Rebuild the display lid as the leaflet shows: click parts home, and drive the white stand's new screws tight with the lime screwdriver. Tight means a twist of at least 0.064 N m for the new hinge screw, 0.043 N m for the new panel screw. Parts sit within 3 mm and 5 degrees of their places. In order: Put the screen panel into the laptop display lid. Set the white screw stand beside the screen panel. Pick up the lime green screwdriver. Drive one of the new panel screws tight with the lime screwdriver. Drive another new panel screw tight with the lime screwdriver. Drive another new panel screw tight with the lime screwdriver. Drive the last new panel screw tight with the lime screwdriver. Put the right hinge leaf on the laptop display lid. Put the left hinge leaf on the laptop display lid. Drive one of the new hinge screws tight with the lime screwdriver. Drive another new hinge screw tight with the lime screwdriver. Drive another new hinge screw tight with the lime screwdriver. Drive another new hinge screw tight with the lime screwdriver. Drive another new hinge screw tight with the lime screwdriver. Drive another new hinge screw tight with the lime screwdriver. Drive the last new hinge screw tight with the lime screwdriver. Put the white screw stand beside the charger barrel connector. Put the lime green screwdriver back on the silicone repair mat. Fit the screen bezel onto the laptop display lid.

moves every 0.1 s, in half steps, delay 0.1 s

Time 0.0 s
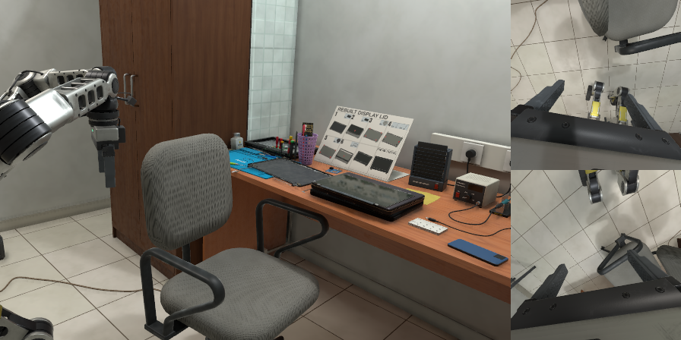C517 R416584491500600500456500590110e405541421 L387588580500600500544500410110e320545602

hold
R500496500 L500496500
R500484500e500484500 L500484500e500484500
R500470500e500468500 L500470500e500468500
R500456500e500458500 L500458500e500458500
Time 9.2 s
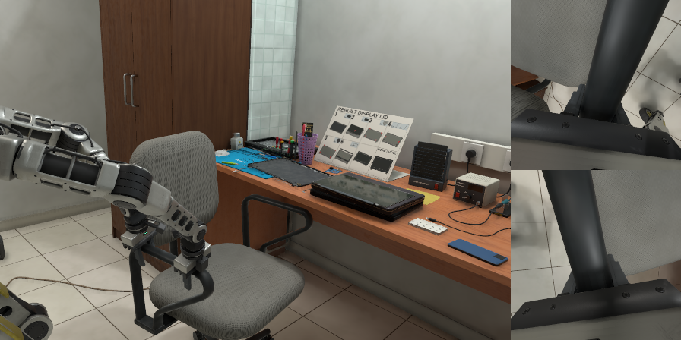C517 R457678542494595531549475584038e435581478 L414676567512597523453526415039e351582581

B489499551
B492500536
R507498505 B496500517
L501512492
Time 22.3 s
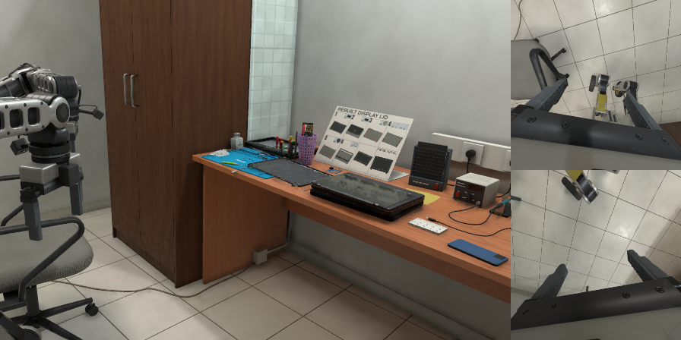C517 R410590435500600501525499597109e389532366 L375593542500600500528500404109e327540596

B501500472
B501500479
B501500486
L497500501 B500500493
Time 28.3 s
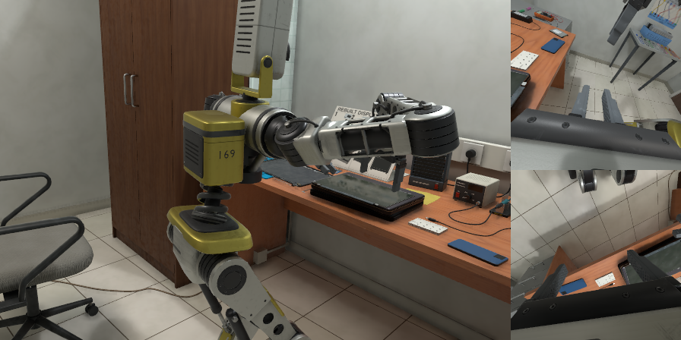C517 R589590531505597523444483581109e584539447 L565597569559536428423498436024e485569662

R498500506506482496500 L542494502509488446500e482608474
R500500506506484494500 L540500512514482450500
R500500506506484494500 L541504517518478449500
R497500508506482494500 L541508528525472448500
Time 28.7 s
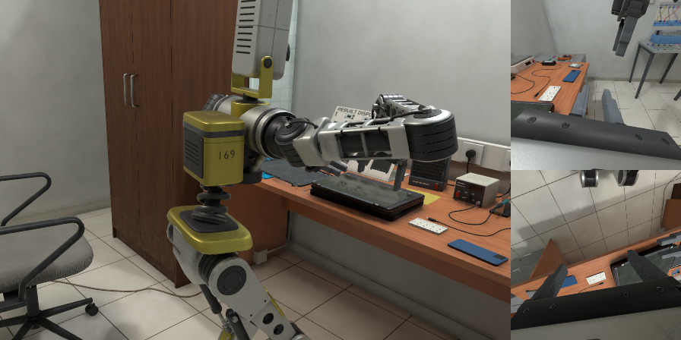C517 R588590533505596528434482573109e583541445 L574596570577516438436533430024e480592655

R497500508507478492500 L541516540536462447500
R497500508508476490500 L536526553547452451500
R499500508509476488500e493504491 L529538568557444459500
R498500510509474488500e493500491 L518546574564442470500
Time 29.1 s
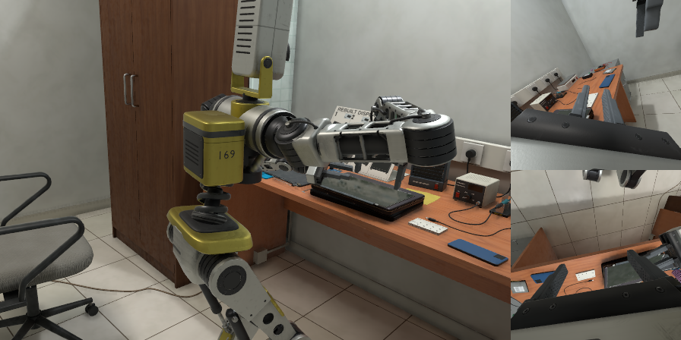C517 R588590535507594535421484559109e582542443 L582602581595501469478572435024e470614636

R497498509509474488500 L504554578569440480500
R497500509509474486500 L492558576571440492500
R498500510509474486500 L480560572570442502500
R498500510509474486500 L479560565561450507500
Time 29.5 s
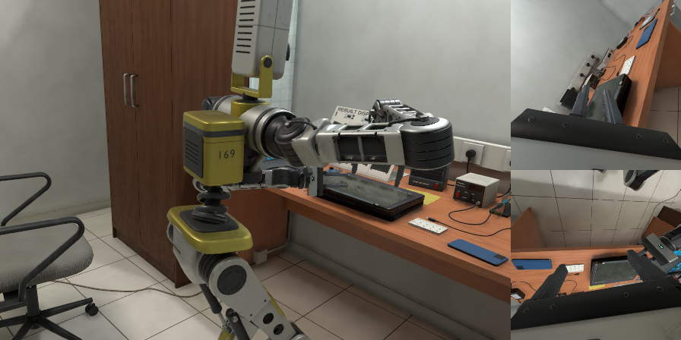C517 R587590537508590542409489541109e581544441 L580614597599499511504597477024e458625616

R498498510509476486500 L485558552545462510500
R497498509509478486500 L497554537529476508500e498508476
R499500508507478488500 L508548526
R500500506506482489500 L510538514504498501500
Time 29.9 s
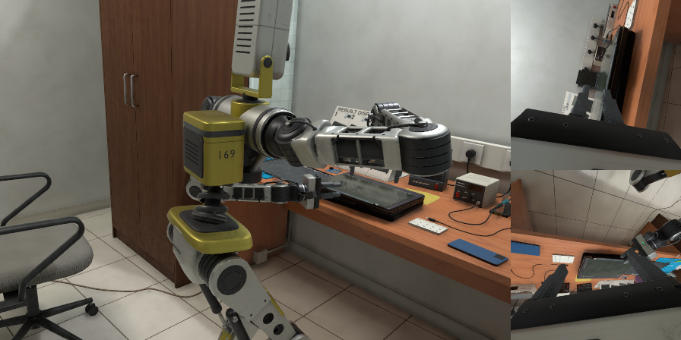C517 R587590539509587549403496524109e580546440 L579625606595499530501600501024e457627609

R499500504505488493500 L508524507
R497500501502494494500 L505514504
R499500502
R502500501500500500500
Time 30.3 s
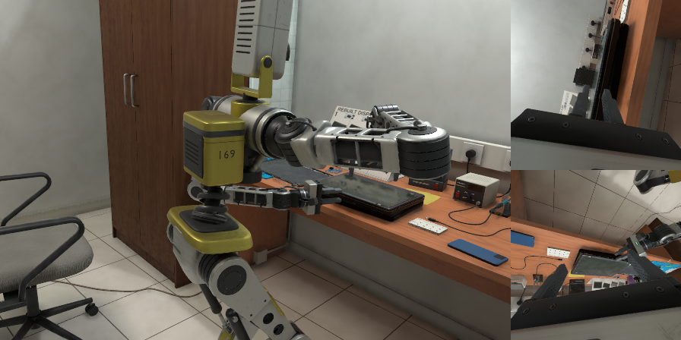C517 R587590539510585551402500518109e579547439 L580629607595499530500600502024e458627609

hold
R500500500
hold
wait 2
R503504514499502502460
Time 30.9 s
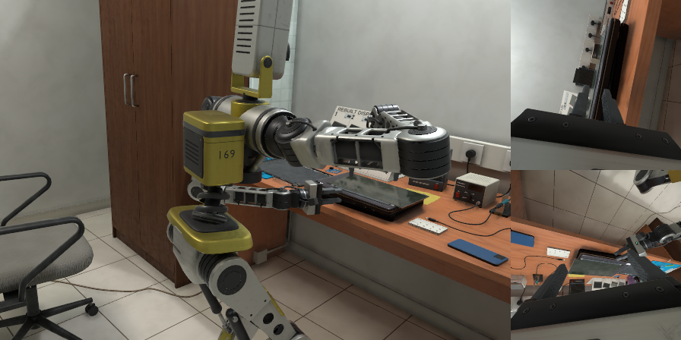C517 R587590539509585552402500518109e579547439 L580629607595499530500600501024e458627609

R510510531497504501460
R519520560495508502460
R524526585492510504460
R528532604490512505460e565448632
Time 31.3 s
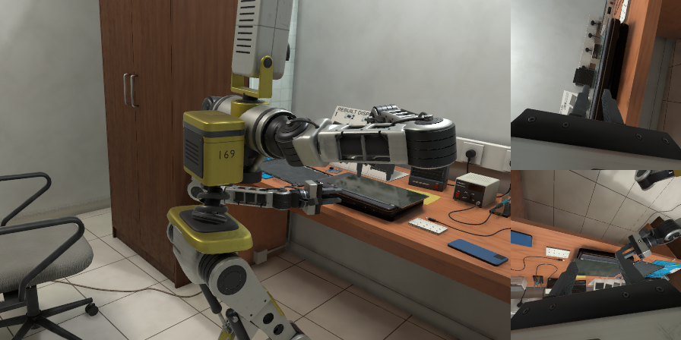C517 R590593549510587549403499522050e589540453 L580629607595499530500600501024e458627609

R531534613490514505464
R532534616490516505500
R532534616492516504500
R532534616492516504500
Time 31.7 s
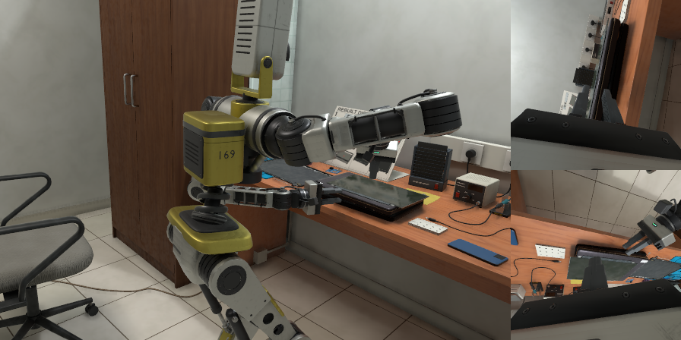C517 R596601573511591540405497532000e599534485 L580629607595499530500600501024e458627609

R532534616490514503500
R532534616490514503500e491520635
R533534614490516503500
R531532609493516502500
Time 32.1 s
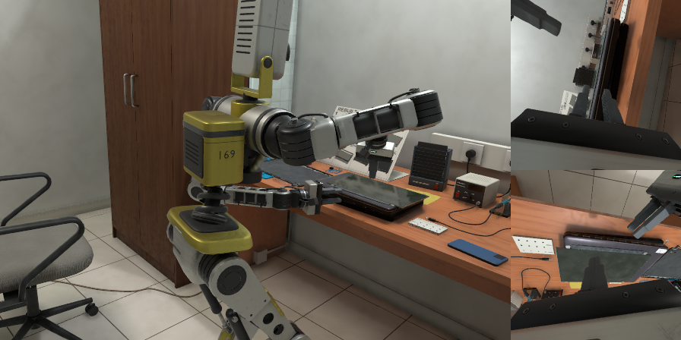C517 R603608598513594532410498543000e597539514 L580629607595499530500600501024e458627609

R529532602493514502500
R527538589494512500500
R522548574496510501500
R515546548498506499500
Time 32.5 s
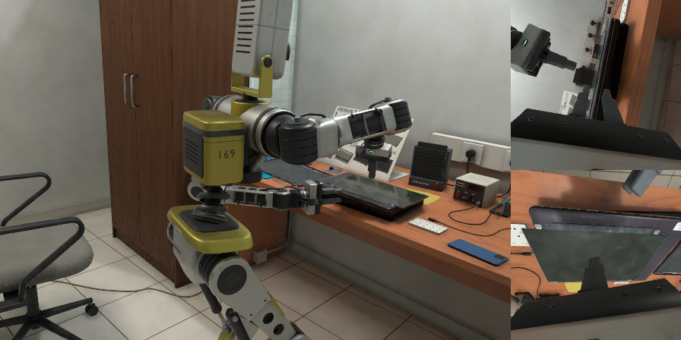C517 R609616618514596525414499551000e587551537 L580629607595499530500600501024e458627609

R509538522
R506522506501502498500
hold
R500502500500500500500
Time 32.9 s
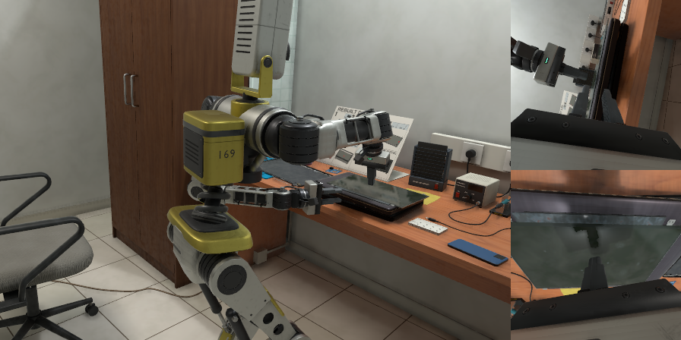C517 R610623623515596524416500554000e584556542 L580629607595499530500600501024e458627609

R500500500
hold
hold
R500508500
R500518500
